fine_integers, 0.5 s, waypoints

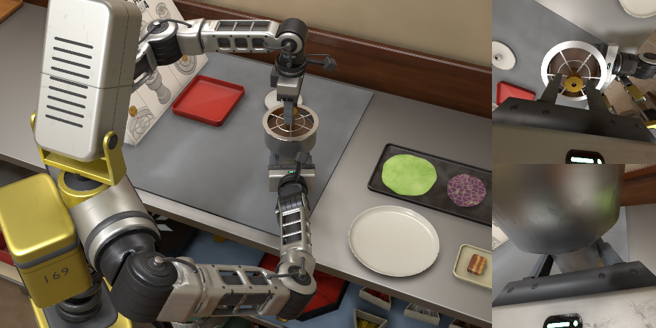R 552 159 82, 47 87 -17, 88 -47 0, 74. L 551 157 227, 0 0 -100, -65 -76 0, 46. Base. Camera -73 -859 1250, 31 63 -71, 88 -47 -3
55184,15851,8243,-17214,-10253,-14426,7434,55091,15667,22703,-29484,10845,-10,4611,0,0,0

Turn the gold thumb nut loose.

55231,15875,8255,-17218,-10245,-14434,6447,55092,15664,22711,-19584,24569,-18,4611,-27,3,-4
